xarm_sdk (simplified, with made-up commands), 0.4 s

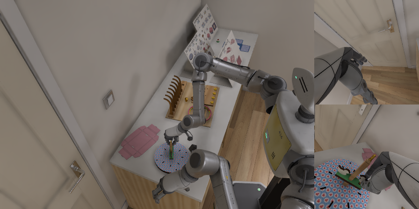R 597 -171 109, 4 0 -100, 100 1 4, 0, tips 17 39 134, 18 57 136, 7 48 70, -11 45 62. L 569 250 414, 0 0 -100, -96 -29 0, 104, tips 9 10 133, 25 -112 135, 6 -113 135, -11 -113 131. Base. Camera 531 625 1310, 11 -68 -73, -99 -8 -7
right.set_servo_cartesian([596.8, -171.0, 108.6, 177.8, 0.1, 90.5])
right.set_gripper_position(0)
right.move_thumb(16.7, 39.5, 133.9)
right.move_index(17.7, 57.2, 135.8)
right.move_middle(7.1, 47.6, 70.1)
right.move_ring(-10.6, 45.2, 62.4)
left.set_servo_cartesian([569.0, 249.7, 414.1, 179.9, -0.2, -72.9])
left.set_gripper_position(850)
left.move_thumb(8.8, 9.9, 133.1)
left.move_index(24.9, -112.4, 134.9)
left.move_middle(6.5, -112.6, 135.3)
left.move_ring(-11.3, -113.2, 131.3)
base.move(0.0, 0.0, 0.0)

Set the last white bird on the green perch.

right.set_servo_cartesian([596.9, -171.9, 106.0, 177.5, 0.5, 90.9])
right.move_thumb(17.5, 46.6, 131.6)
right.move_index(18.9, 49.1, 133.1)
right.move_middle(7.0, 47.6, 70.0)
right.move_ring(-10.5, 44.4, 62.8)
left.set_servo_cartesian([569.2, 249.7, 414.0, 179.8, -0.1, -72.9])
base.move(-0.2, 0.1, 0.0)
